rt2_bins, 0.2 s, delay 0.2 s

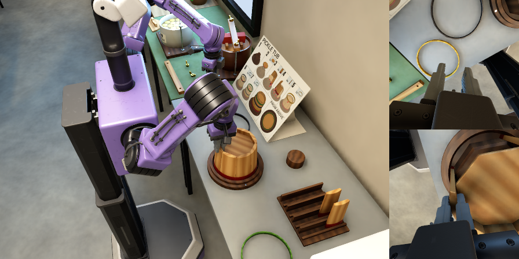R 337 -95 150, -9 -1 -100, 99 5 -9, 12. L 391 177 251, 0 0 -100, -67 -74 0, 30. Base. Camera 101 -835 1084, 13 67 -73, 97 -24 -5

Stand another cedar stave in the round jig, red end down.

0 128 128 128 128 128 128 180 128 128 128 128 128 128 174 128 128 128
